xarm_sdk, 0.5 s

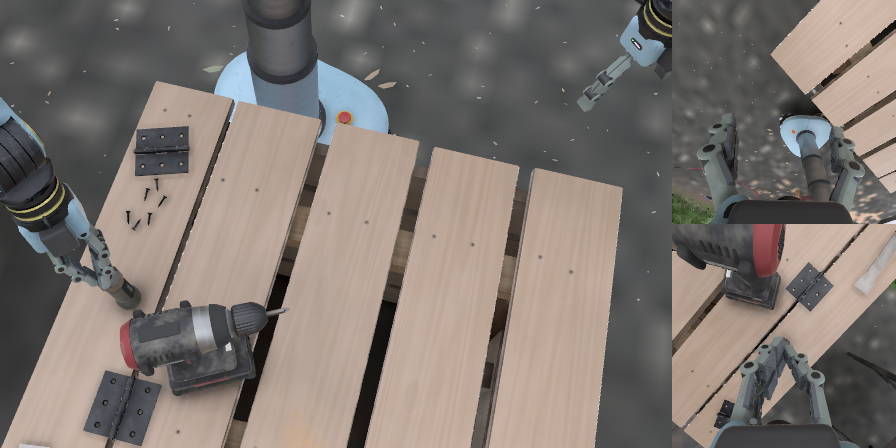R 480 -511 160, 35 -1 -94, -1 -100 0, 0. L 615 241 208, 0 0 -100, 0 -100 0, 104. Camera 867 -377 1014, -32 19 -93, 51 86 1
right.set_servo_cartesian([479.5, -510.9, 160.1, 179.9, -20.3, -0.5])
right.set_gripper_position(0)
left.set_servo_cartesian([615.1, 241.3, 208.5, -180.0, 0.1, 0.0])
left.set_gripper_position(850)

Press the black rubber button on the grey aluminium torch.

right.set_servo_cartesian([481.6, -513.0, 147.9, 179.9, -20.3, -0.5])
left.set_servo_cartesian([615.1, 241.1, 208.6, -180.0, 0.0, 0.0])
